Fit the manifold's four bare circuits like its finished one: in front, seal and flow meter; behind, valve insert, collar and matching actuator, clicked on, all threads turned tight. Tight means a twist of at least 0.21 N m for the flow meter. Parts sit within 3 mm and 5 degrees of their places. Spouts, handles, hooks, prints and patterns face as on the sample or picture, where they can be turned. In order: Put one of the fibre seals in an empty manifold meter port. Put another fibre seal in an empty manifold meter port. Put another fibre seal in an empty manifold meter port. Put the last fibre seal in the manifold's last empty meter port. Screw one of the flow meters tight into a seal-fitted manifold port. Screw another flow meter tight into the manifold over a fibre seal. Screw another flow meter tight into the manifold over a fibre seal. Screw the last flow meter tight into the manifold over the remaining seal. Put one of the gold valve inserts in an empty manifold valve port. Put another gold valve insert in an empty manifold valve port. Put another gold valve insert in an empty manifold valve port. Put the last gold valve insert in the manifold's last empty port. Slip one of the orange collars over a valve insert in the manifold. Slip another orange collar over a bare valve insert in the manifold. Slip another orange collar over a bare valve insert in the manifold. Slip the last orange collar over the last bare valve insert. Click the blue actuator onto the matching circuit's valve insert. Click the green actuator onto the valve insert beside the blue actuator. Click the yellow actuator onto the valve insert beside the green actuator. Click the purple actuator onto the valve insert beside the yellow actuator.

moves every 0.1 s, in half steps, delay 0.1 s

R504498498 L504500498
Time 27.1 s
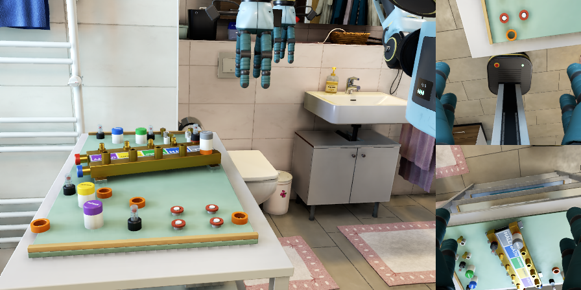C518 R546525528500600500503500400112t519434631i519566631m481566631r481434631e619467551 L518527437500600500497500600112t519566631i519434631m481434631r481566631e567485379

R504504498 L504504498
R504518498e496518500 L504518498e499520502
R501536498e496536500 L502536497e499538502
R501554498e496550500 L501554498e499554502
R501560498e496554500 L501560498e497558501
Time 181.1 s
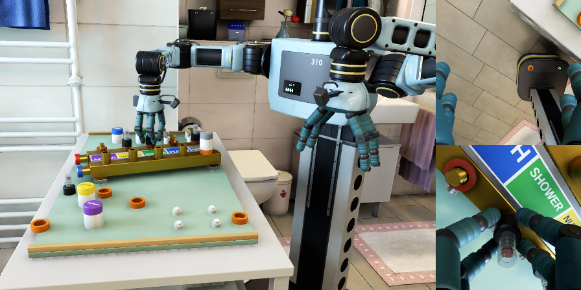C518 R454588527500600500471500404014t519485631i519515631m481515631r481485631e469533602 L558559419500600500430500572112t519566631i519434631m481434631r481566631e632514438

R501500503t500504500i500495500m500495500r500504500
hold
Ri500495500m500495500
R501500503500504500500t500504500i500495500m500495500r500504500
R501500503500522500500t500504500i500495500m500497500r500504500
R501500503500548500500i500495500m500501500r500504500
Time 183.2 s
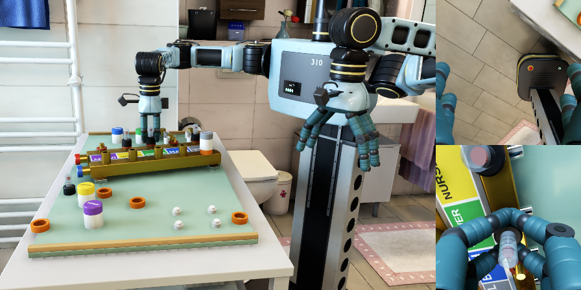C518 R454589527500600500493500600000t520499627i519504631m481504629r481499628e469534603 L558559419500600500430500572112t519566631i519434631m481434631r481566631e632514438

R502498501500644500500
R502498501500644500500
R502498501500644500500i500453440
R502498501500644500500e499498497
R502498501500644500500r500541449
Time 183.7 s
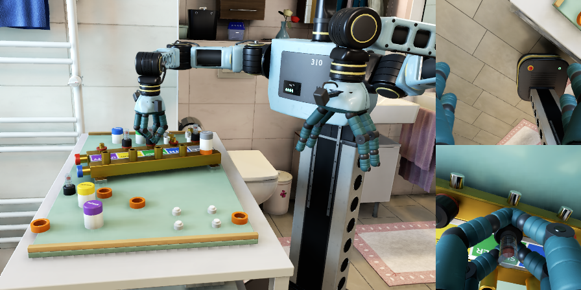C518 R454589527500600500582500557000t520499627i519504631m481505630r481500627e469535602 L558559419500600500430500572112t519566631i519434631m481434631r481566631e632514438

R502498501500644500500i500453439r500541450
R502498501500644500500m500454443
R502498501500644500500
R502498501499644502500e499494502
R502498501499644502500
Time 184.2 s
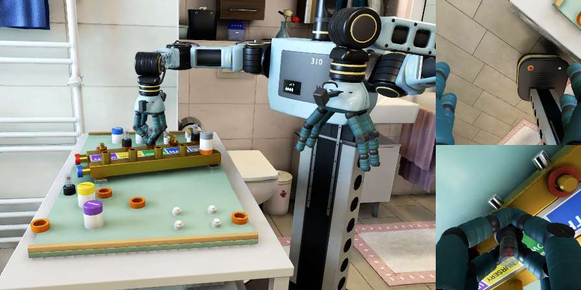C518 R454589527500600501591500457000t520499627i519505631m481506631r481500627e469535602 L558559419500600500430500572112t519566631i519434631m481434631r481566631e632514438

R502498501499642502500
R502498501500628500500m500453442
R502498501500608500500
R502498501499572502500
hold
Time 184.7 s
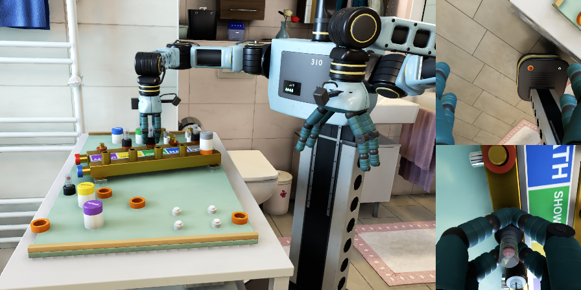C518 R454589527500600501521501402000t520499626i519505632m481507631r481500627e468534602 L558558419500600500430500572112t519566631i519434631m481434631r481566631e632514438

Rm500452441
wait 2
R503498499500500500500
Rt498528477i500454445m500454447r500539457
R503498499500498500500t499514491i500468473m500468474r500523481
R502498501500486500500t499494502i500497495m500495495r500496500
R502498501500466500500t498486504i500509499m500507499r500485504
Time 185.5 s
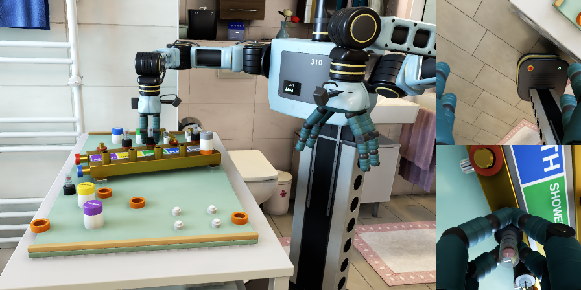C518 R454589527500600500511500401000t521499626i519506632m481508631r481500627e469534602 L558558419500600500430500572112t519566631i519434631m481434631r481566631e632514438

R502498501500434500500i500509500m500508501
R503498502499400502500t499491503i500508501m500511502r500487504
R503498502499376502500i500505501m500506501r500492502
R502498501500364500500t500499501m500502501r500497501
R502498501500358500500i500501500e499494495
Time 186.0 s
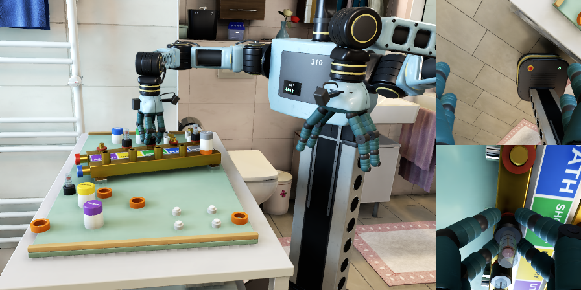C518 R454589527500600500559500419013t519485631i519515631m481515631r481485631e469535603 L559559419500600500430500572112t519566631i519434631m481434631r481566631e632514438

R502500501500356500500r500501500
R502500501500356500500
R501500503500356500500
R502498501500356500500
R502498501500356500500
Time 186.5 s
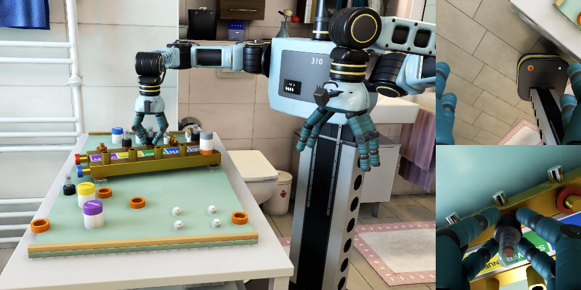C518 R454589527500600500600500508014t519485631i519515631m481515632r481485631e469534603 L558559419500600500430500572112t519566631i519434631m481434631r481566631e632514438

R502498501499356502500
R502498501499358502500e498494499
R501498503500358500500
R501498503500356500500
R502498501500356500500
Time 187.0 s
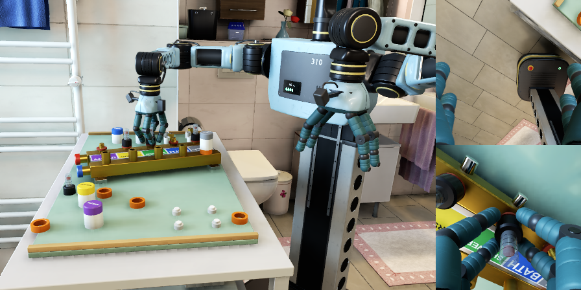C518 R454589527500600500544500590014t519485631i519515631m481515632r481485631e469534603 L558559419500600500430500572112t519566631i519434631m481434631r481566631e632514438

R502500501500356500500
R502500501500356500500
R502498501500356500500
R502498501500356500500e499496497
R501500503500356500500
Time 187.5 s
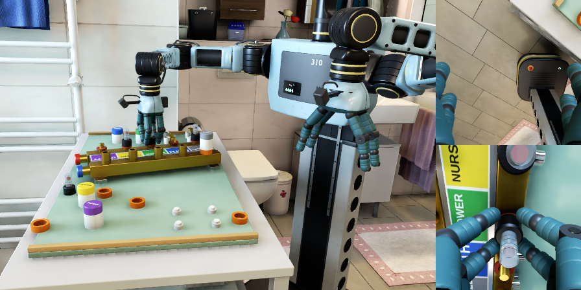C518 R454589527500600500444500583014t519485631i519515631m481515632r481485631e469534602 L558559419500600500430500572112t519566631i519434631m481434631r481566631e632514438

R501500503500356500500
R501500503500358500500
R502498501498358499500
R502498501500356500500
R502500501500356500500
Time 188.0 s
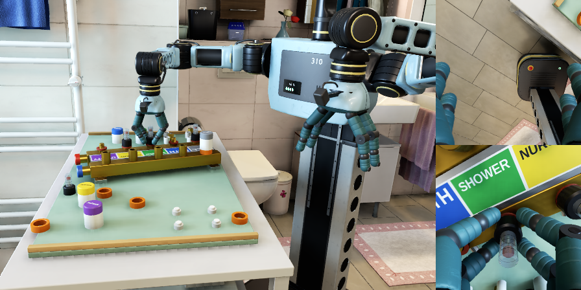C518 R454589527500600500400500495014t519485631i519515631m481515632r481485631e469534603 L558559419500600500430500572112t519566631i519434631m481434631r481566631e632514438

R502500501500356500500e498494496
R502498501500366500500
R502498501500380500500
R501498503500410500500
R501500503500448500500
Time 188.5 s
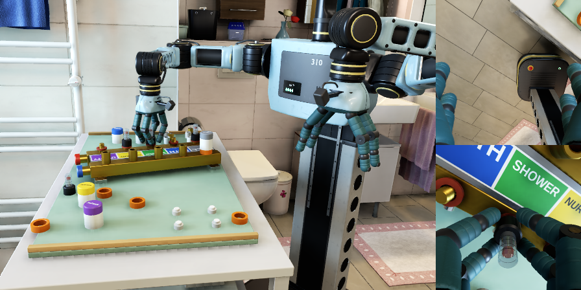C518 R454589527500600500450500413014t519485631i519515631m481515632r481485631e469534603 L558559419500600500430500572112t519566631i519434631m481434631r481566631e632514438

hold
hold
R502498501500498500500
hold
hold
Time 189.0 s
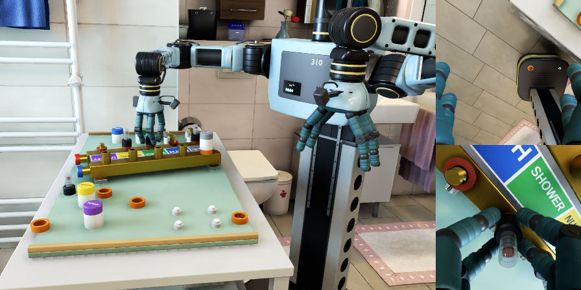C518 R454589527500600500471500404014t519485631i519515631m481515632r481485631e469534603 L558559419500600500430500572112t519566631i519434631m481434631r481566631e632514438

Rt500506500i500495500m500494500r500505500
hold
R502500501500502500500t500506500i500495500m500494500r500505500
R502500501500506500500t500506500i500495500m500494500r500505500
R501500503500524500500t500506500i500495500m500499499r500505500
R501498503500548500500i500495500m500499499r500501500
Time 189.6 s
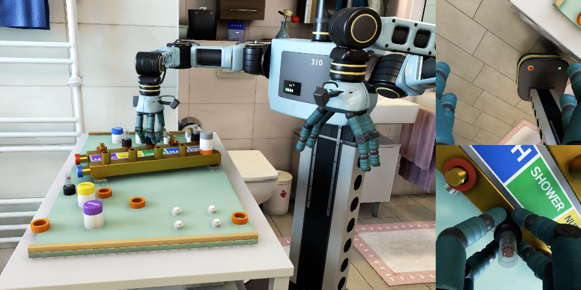C518 R454589527500600500470500405003t519491632i519510631m481510632r481490631e469534603 L558559419500600500430500572112t519566631i519434631m481434631r481566631e632514438

R501498503500582500500t500502499i500498499m500495498r500502499
R502498501500612500500t499517490i500475485m500471484r500525485
R502500501500632500500t499532475i500457461m500454460r500544461
R502498501500640500500t499539463i500452441m500451440r500548442e499498497
R502496501500644500500t499536467i500455445m500455444r500544446
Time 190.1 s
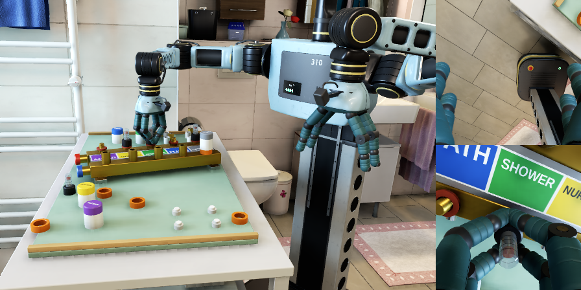C518 R454589527500600500422500438000t519498630i519503629m481503629r481497629e469534603 L558559419500600500430500572112t519566631i519434631m481434631r481566631e632514438

R502496501500644500500t499535467m500454443
R502496501500644500500
R502498501499644502500t498535467
R502498501499644502500t497534468m500454442e499498495
R502498501500644500500t497533470i500454443
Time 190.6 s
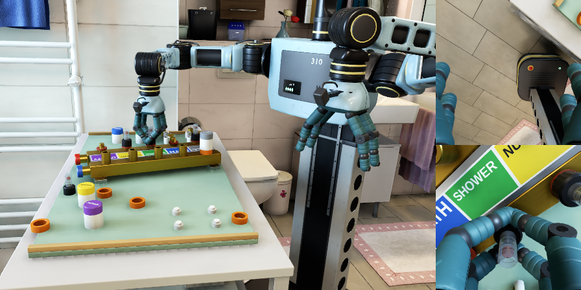C518 R454589527500600500407500535000t521500628i519504630m481504630r481498628e469534603 L558558419500600500430500572112t519566631i519434631m481434631r481566631e632514438

R502498501500644500500t497532471
R502498501500644500500r500543447
R502498501500644500500
R501498503500644500500m500453441e499498495
R501498503500644500500m500453440
